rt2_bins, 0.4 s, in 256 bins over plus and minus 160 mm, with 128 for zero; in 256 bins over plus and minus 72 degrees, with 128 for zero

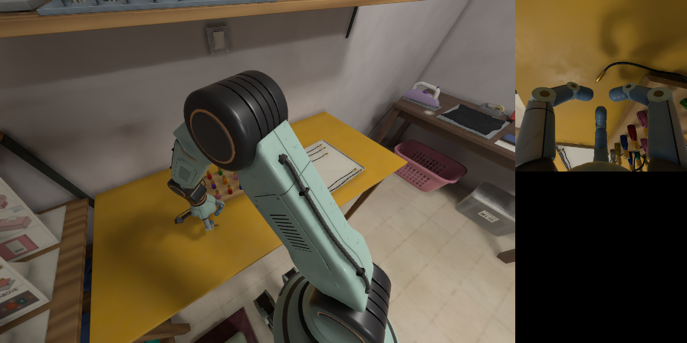R 402 142 66, -4 -10 -99, 92 -40 0, 26, tips 0 -21 133, 18 11 133, -18 10 133. Base. Head -34 49. Camera 38 167 713, 55 -37 -75, -56 -83 0

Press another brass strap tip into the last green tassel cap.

0 129 130 97 128 129 125 208 128 128 128 128 128 128 128 128 128 128 128 128 128 128
